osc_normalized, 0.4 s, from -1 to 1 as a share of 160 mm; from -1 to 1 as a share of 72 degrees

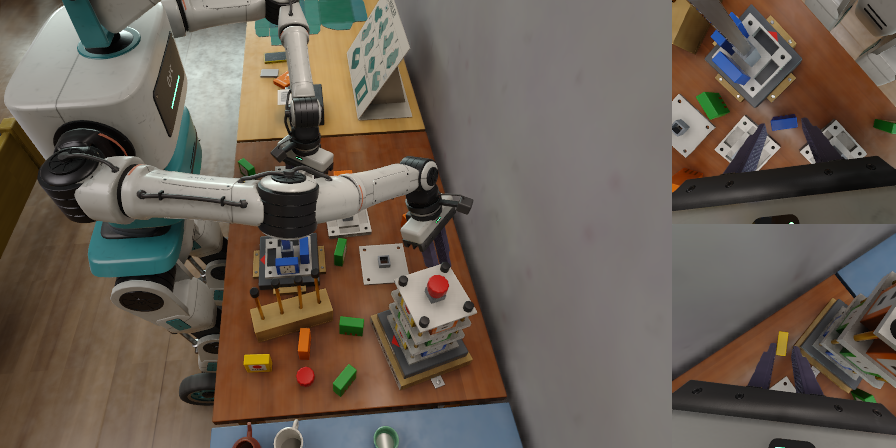R 659 -225 93, 28 -26 -92, -69 -72 0, 29. L 367 20 74, -7 -10 -99, -80 60 0, 65. Base. Camera 391 -721 931, 5 61 -79, 100 -9 -1

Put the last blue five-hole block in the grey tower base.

[0.042, -0.008, -0.057, 0.000, 0.000, 0.000, 0.55, 0.000, 0.000, 0.000, 0.000, 0.000, 0.000, -0.02, 0.000, 0.000, 0.000]
